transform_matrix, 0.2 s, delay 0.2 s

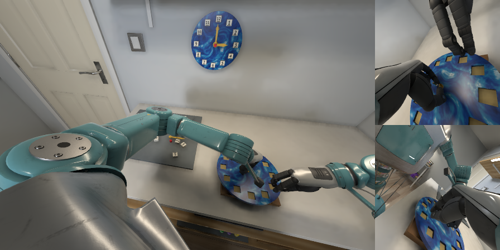R 486 -13 80, -24 33 -91, -53 74 41, 0, tips 15 41 124, 21 51 126, 4 50 125. L 509 90 35, 3 -2 -100, -99 16 -3, 3, tips 18 -32 107, 19 -57 108, 6 -45 65. Base. Head 47 41. Camera 154 62 502, 52 55 -66, 73 -68 0
right matrix: -0.812 -0.533 -0.236 0.486 -0.583 0.740 0.334 -0.013 -0.003 0.409 -0.912 0.080; gripper: 0.000; thumb: 0.015 0.041 0.124; index: 0.021 0.051 0.126; middle: 0.004 0.050 0.125
left matrix: -0.162 -0.986 0.028 0.509 -0.987 0.162 -0.023 0.090 0.018 -0.031 -0.999 0.035; gripper: 0.003; thumb: 0.018 -0.032 0.107; index: 0.019 -0.057 0.108; middle: 0.006 -0.045 0.065
base: 0.000 0.000 0.000
head: 0.819 0.715

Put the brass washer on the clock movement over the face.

right thumb: 0.015 0.044 0.123; index: 0.021 0.048 0.125; middle: 0.004 0.049 0.124
left matrix: -0.162 -0.986 0.028 0.509 -0.987 0.162 -0.023 0.089 0.018 -0.031 -0.999 0.032; gripper: 0.000; thumb: 0.018 -0.035 0.106; index: 0.020 -0.052 0.106
